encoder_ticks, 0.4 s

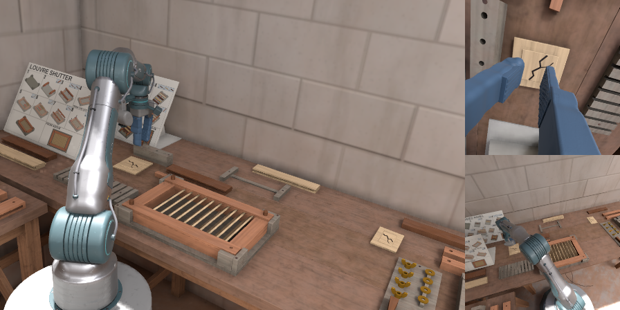R joints -10 32 79 0 70 -60, 634 103 110, -1 0 -100, -94 34 1, 24. Torso joints 27. Base. Camera -753 -432 761, 90 12 -42, 18 -98 10
1938,2411,2946,2048,2840,1361,24,27,0,0,2048

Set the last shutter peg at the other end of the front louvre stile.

1924,2593,2625,2049,2972,1374,24,27,0,0,2048
